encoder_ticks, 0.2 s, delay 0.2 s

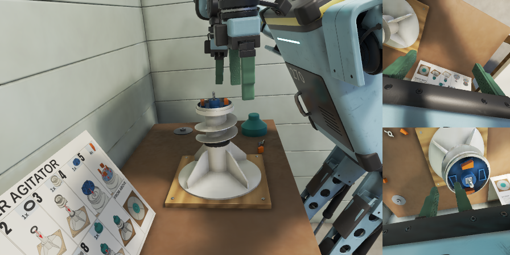R joints 146 26 -99 126 -69 80 -73, 345 -68 327, 8 -1 -100, 18 98 0, 31. L joints 11 131 35 131 130 -75 53, 342 265 380, 0 0 -100, 0 100 0, 110. Torso joints 417. Base. Camera 442 800 507, 1 -93 -36, -100 3 -9
3707,2342,924,3485,1261,2953,1214,31,2174,3534,2441,3535,3522,1191,2653,110,417,0,0,2048

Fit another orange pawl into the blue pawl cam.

3694,2405,928,3475,1306,2977,1143,31,2175,3534,2442,3535,3523,1190,2653,110,417,0,0,2048
